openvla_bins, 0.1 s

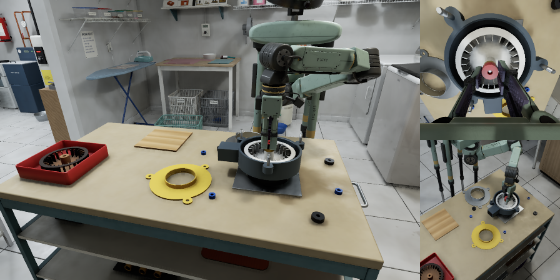R 182 2 766, 3 91 42, -31 41 -86, 31. Base. Camera 456, -3 -91 -42

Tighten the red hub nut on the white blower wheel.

128 128 128 128 128 128 41 128 128 128
